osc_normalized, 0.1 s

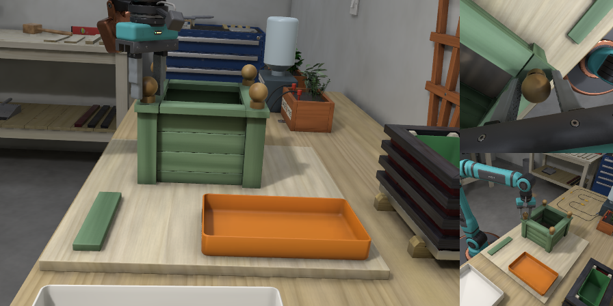R 494 104 201, 0 0 -100, -68 -74 0, 44. Camera 542 -795 396, 12 94 -33, 99 -10 6

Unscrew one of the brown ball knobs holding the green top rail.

[0.000, 0.000, 0.000, 0.007, -0.010, -0.326, 0.20]
